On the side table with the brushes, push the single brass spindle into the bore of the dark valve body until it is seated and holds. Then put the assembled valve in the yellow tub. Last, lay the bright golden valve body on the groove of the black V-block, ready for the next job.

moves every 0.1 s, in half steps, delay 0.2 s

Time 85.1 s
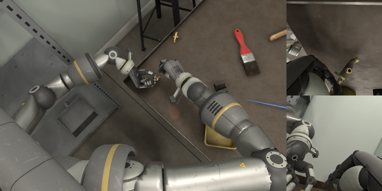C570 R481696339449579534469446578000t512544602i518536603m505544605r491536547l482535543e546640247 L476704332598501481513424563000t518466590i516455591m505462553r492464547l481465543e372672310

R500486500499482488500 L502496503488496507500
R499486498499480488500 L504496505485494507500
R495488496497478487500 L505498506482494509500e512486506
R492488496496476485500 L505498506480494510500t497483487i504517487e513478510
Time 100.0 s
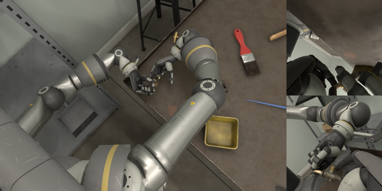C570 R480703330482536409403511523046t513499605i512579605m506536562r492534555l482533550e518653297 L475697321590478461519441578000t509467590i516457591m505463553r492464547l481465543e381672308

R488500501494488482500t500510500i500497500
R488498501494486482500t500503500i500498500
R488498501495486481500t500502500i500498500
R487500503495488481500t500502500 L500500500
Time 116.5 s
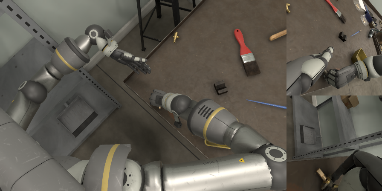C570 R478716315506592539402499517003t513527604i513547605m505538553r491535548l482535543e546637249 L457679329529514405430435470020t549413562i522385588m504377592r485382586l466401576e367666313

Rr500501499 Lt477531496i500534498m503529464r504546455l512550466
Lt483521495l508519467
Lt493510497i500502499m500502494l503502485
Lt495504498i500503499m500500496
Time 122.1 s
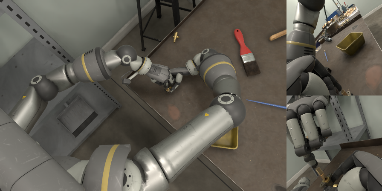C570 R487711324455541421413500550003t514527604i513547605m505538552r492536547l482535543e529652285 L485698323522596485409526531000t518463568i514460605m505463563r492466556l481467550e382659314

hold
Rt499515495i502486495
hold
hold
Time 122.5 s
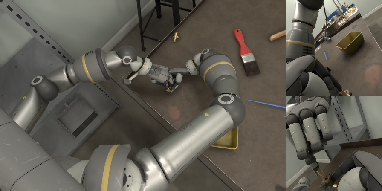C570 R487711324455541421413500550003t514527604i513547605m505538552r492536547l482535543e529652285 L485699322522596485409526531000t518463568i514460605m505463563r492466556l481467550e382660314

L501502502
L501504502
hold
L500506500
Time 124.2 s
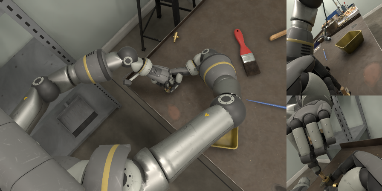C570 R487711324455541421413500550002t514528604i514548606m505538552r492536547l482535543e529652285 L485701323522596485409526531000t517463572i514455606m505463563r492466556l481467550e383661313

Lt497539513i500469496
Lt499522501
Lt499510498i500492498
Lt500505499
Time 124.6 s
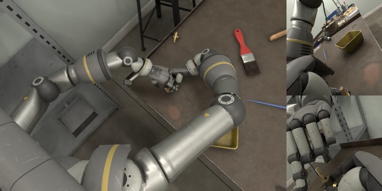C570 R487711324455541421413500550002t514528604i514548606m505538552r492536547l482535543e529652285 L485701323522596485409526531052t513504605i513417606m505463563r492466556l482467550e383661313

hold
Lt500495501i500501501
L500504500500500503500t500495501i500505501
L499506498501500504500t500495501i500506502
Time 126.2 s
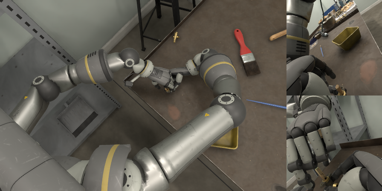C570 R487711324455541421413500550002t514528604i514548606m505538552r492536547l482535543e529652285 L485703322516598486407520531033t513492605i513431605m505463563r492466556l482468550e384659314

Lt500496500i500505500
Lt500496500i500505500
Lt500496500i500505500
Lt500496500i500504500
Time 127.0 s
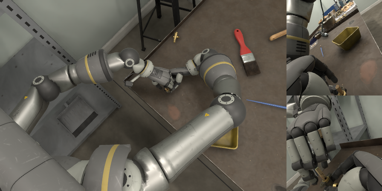C570 R487711324455541421413500550002t514528604i514548606m505538552r492536547l482535543e529652285 L485703322516598486407520531019t513484605i513442605m505463563r492466556l482468550e384659314

Lt500495500i500505500
Lt500495500i500505500
Lt500495500i500505500
Lt500495500i501505500
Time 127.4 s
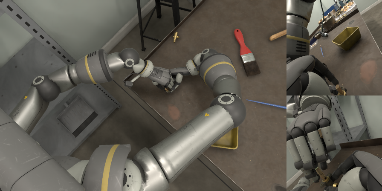C570 R487711324455541421413500550002t514528604i514548606m505538552r492536547l482535543e529652285 L485703322516598486407520531011t513478605i513447605m505463563r492466556l482468550e384659314

Lt500495500i501506500
Lt500495500i501506500
Lt500495500i501506500
Lt500495500i500501499
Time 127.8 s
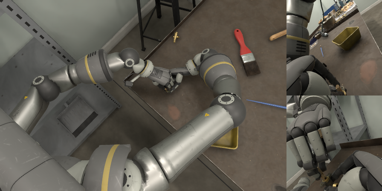C570 R487711324455541421413500550002t514528604i514548606m505538552r492536547l482535543e529652285 L485703322516598486407520531002t513472605i514453606m505463563r492466556l482468550e384659314

Lt501494498i501508497m500500499r500500499
Lt501488495i502512495m500500497r500500497l501500498
Lt502483493i503517493
Lt501484495m501500497l501500498
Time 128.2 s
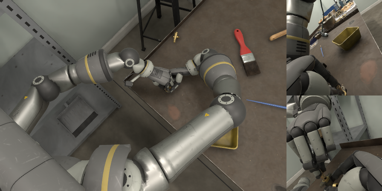C570 R487711324455541421413500550002t513528604i514548606m505538552r492536547l482535543e529652285 L485703322516598486407520531000t513469605i514458605m505463562r492466555l482468550e384659314

Lt502482494i502513494m501500497r500500498l501500498
Rt502513496i503483493 L500504500t502481493i503516492r500500498
L500506500t503479491i504519490m500500497r500500498l500500498
L503508500r500500498l500500498
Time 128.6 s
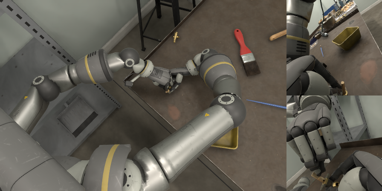C570 R487711324455541421413500550002t511528604i514548606m505538552r492536547l482535543e529652285 L485703322516598487407520531000t512466604i515460605m506463558r492466552l483467547e384659314

Rt506513496i494487494 L503506500t505479490i504520489m500500497r500500498l500500498
Rt508513496i493488494 L502506499i504521488r500500498
Rt511512496 L500506500t506480491i504518490m500500498r500499498l500499499
Rt512514495i502487494 Lt506481492i504519490m500499498l500499499
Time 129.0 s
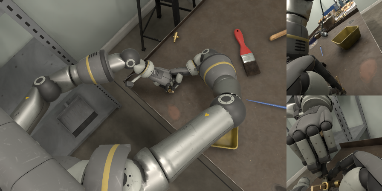C570 R487711324455541421413500550000t507529603i517546606m505538552r492536547l482535543e529652285 L485704322516598487407520531000t509465603i515461604m506463555r492466550l482467545e384660313

Lt506487495i503513493m500499499
Ri501489496 Lt505493498i501507497m500500501r499499500l500499500
Lt505494499i501506498m500501503r500499501l500499501
Lm500501503r500500502l500500502
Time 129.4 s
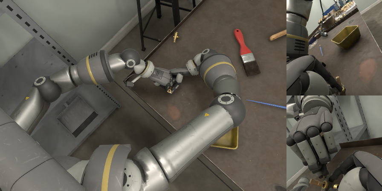C570 R487712324455541421413500550003t510526604i516546605m505538552r492536547l482535543e529652285 L485705322516598486407520531000t508465603i515462604m506462553r492465548l482466544e384660313

Rt510516495i502488495 L498500501m500500503
L496492501m500500502r500501502
L493482498t503495499i500498501m500500502l500500501
Rt503517494 L490472497m500500502r500500502l500501502
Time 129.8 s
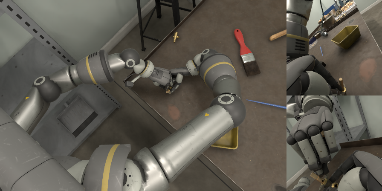C570 R487712324455541421413500550003t514526604i514546605m505538552r492536547l482535543e529652285 L485704322516598487407520531000t510468605i515463604m506463557r492465550l482466546e384660313

R500496500t499515495 L486470498t503495499m500500503r500500503l500501503
R503488500503502498500 L482470496t503489497i501507497m500500502r500500502l501500502
R508482497506502495500t497513495i503486494 L478474491t504486495i502512495m500500499r500500499l501499499
R511480491508504491500 L477476490500504500500t504485494i502514494m500500497e473484508
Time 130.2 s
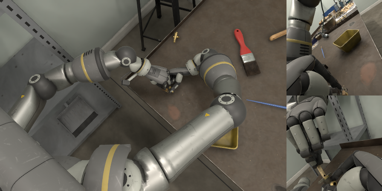C570 R487711324455541421413500550002t519528604i513548606m505538552r492536547l482535543e529652285 L482699322516598487407520531000t510467605i515459605m506463560r492466553l482467548e381658315

R515480486511506489500 L473480488500508500500t505484494i503514494r500500498l500500498
R521480481514506489500 L469486486500510500500t504490496i502509496m500500497r500500498l500500498
R524480479516506485500 L468488484500508500500t504499500i500499500m500500499l500500499
R526482478518508484500 L468488484500508500500t505498500i500499500m500500502r500500501l500500501
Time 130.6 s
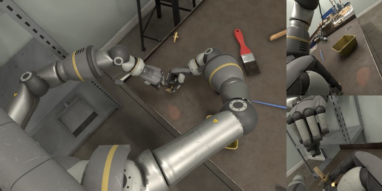C570 R489707323455548425415502552003t517528604i515548606m505538552r492536547l482535543e534647279 L478694320516598486408520533000t509465604i515461604m506463558r492466552l483466547e375655316

R526482475518508484500 L469488483499508498500t505485494i501514493m500500501r500499500l500499500
R525484473518506484500 L469488483497508500500i502515493m500500498r500499498l500499499
R523484475518506484500 L472490486498508501500
R525484473518508484500 L478492491500506500500l500500498
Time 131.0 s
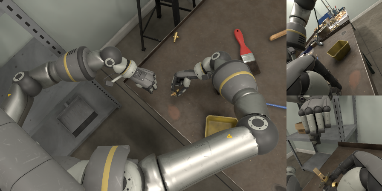C570 R495703317458564436419505558003t516527604i515548606m505538552r492536547l482535543e541640267 L470691316516598485410521540000t509464604i516460604m506463558r492465551l482466546e369655317

R528482474519508485500 L486496495500504500500t506487495m500500498r499499498l500500498
R526482475519508485500 L495498496e495492504
R526486475518506484500 L499500498i501510495m500499498
R526486472518506484500 Lr500500499
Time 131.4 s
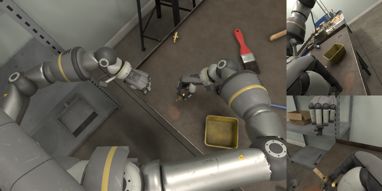C570 R501700312463577448423505563003t516527604i515548606m505538552r492536547l482535543e545635253 L466690314515598484412520543000t507461602i516463603m506463554r492464548l482465544e365655317

R527488469516508485500
R530490467516508485500
R533494464518508484500t500514496i501485494
R535496460518508484500
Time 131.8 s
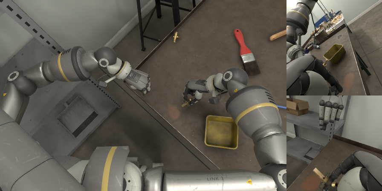C570 R507698306471587461427506568003t516527604i515548606m505538552r492536547l482535543e547632239 L466690314515598484412520543000t508460602i516463603m506462553r491464547l482465543e364654317

R537496459518506484500
R537498459518506484500e486492425
R535500460518508484500
R535500460518508484500
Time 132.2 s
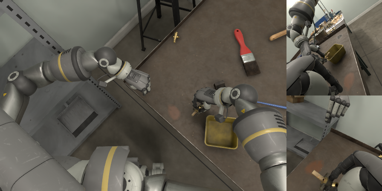C570 R515697298480595475431505573003t514527604i516547606m505538552r492536547l482535543e546628223 L466690314515598484412520543000t508460602i516464603m506462553r491464547l482465543e364654317

R537500459518506484500
R535504458516506485500
R537508459515506486500t503515495e472500438
R535510460513506490500
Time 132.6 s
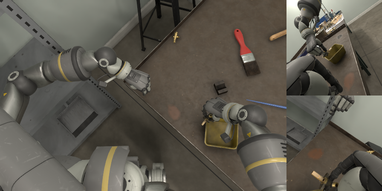C570 R524697290491599489436503577003t514527604i516547606m505538552r492536547l482535543e541626208 L466690314515598484412520543000t508460602i516464603m506462553r491464547l482465543e364654318

R532512463508504494500
R527512469505502494500
R522510476505502496500
R517508482503502498500
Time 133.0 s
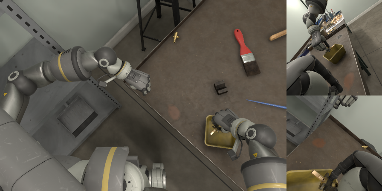C570 R531700282498600497439501579003t515527604i516547606m505538552r492536547l482535543e536626197 L466690314515598484412520543000t508460602i516464603m506462553r491464547l482465543e364654318

R510506487
R504502495502500499500
R500500500
hold
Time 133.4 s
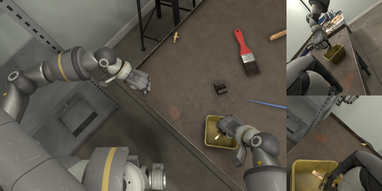C570 R534701278499600499440500580003t515527604i516547606m505538552r492536547l482535543e534626193 L466690314515598484412520543000t508460602i516464603m506462553r491464547l482465543e364654318

hold
R500506500
R500514500
R500520500e505510504
R500522500
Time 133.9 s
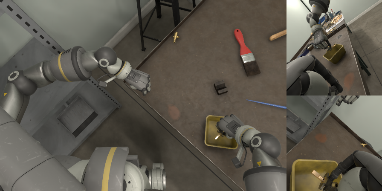C570 R534702278500600500440500580003t515527604i516547606m505538552r492536547l482535543e534627193 L466690314515598484412520543000t508460602i516464603m506462553r491464547l482465543e364654318

R500524500
R500526500t504515495
R498524501
R500524500
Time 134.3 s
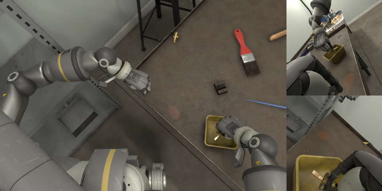C570 R534706278500600500440500580003t515527604i516547606m505538552r492536547l482535543e535628194 L466690314515598484412520543000t508460602i516464603m506462553r491464547l482465543e364654317

R500524500e503512508
R500524500
R498520501t500515495
R500514500
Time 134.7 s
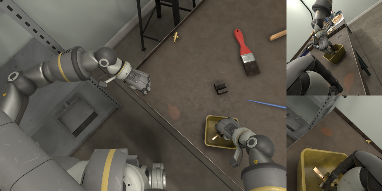C570 R534712278500600500440500580003t517527604i516547606m505538552r492536547l482535543e536630196 L466690314515598484412520543000t508460602i516464603m506462553r491464547l482465543e364654317

hold
R500502500
hold
hold
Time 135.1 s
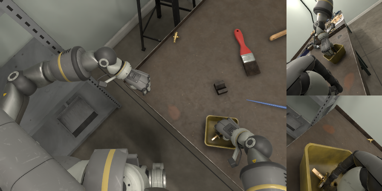C570 R534715279500600500440500580003t517527604i516547606m505538552r492536547l482535543e536631197 L466690314515598484412520543000t508460602i516464603m506462553r491464547l482465543e364654317

Rt500512496i499488495
Rt500504499i499496499
Rt500499500i501500500
Ri502501500
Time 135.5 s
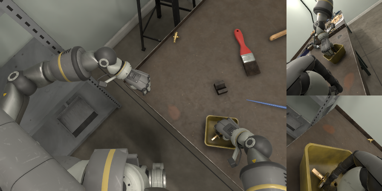C570 R534715279500600500440500580003t517527604i516548606m505538552r492536547l482535543e536631197 L466690314515598484412520543000t508460602i516464603m506462553r491464547l482465543e364654317

Rt500499500
Rt500499500i500501500
Rt500497500i500503500
Rt499494500i500509500m500499503r500500501l500499502
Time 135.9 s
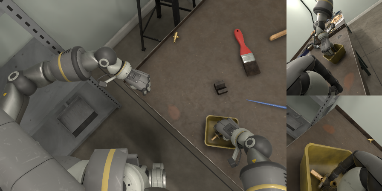C570 R534715279500600500440500580006t517525605i516549606m505538552r492536547l482535543e536631197 L466690314515598484412520543000t508460602i516464603m506462553r491464547l482465543e364654317

Rt498491500i499511500m500500505r500499503l500499503
Rt497490500i497512500m500500506r500498506l501498505
Rt497493500m500500505l500499503
Rt498497500m500500504r500500503l500500502
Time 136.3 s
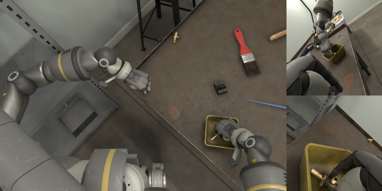C570 R534715279500600500440500580015t516520605i516557606m505537555r492535548l482535544e536631197 L466690314515598484412520543000t508460602i516464603m506462553r491464547l482465543e364654317

Rm500500503r500500503l500500501
Rm500500502r500500502l500500501
Rr500500502l501499502
Rm500500501
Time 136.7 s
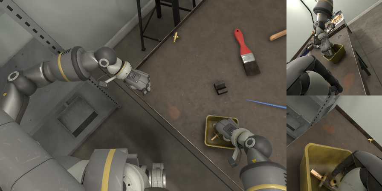C570 R534715279500600500440500580025t513513605i513565606m505537561r492534554l482534548e536631197 L466690314515598484412520543000t508460602i516464603m506462553r491464547l482465543e364654317

Rl500500501
Rl500500501
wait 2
R500490500
R500478500
R500466500e493492488
R498460501
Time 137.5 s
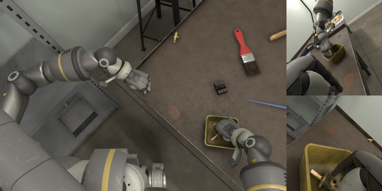C570 R534714279500600500440500580025t513513605i513565606m505537562r492534555l482533550e536631197 L466690314515598484412520543000t508460602i516464603m506462553r491464547l482465543e364654317

R498458504
R498460507
R497462512500502500500e499492498
R496466518498504501500
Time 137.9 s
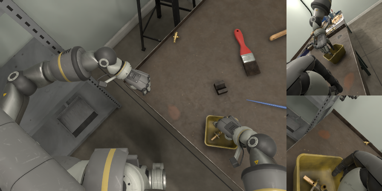C570 R534706279500600500440500580025t513513605i513565606m505537562r492534555l482533550e535628194 L466690314515598484412520543000t508460602i516464603m506462553r491464547l482465543e364654317

R494468525500506503500
R491472527500506503500
R491476525
R495482519500502500500
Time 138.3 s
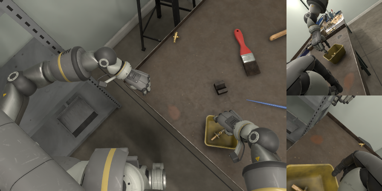C570 R533699283499600500442500581025t513513605i513565606m505537562r492534555l482533550e535626195 L466690314515598484412520543000t508460602i516464603m506462553r491464547l482465543e364654317

R497490510500502500500
hold
hold
hold
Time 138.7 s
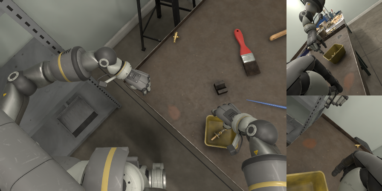C570 R531695287498600499444500583025t513513605i513565606m505537562r492534555l482533550e536624197 L466690314515598484412520543000t508460602i516464603m506462553r491464547l482465543e364654317

Ri499501500
Rt499495501i499507501
Rt499486501i499516500
Rt500480499i500521498
Rt501482497i501517497
hold
